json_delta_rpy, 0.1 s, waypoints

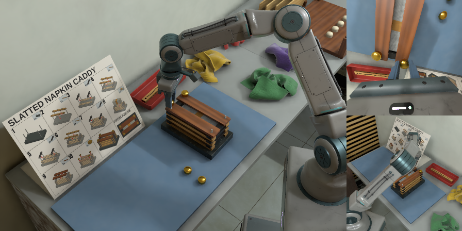R 591 -153 155, 1 1 -100, 13 99 1, 24. Base. Camera 350 760 1091, 17 -66 -73, -97 -24 0

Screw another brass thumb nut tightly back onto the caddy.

{"arm": {"position": {"x": 0.1, "y": 0.0, "z": -3.1}, "rotation": {"roll": 0.0, "pitch": -0.1, "yaw": 0.0}, "grip": 0.00}, "base": {"forward": 0.0, "left": -0.1, "turn_left": 0.0}}
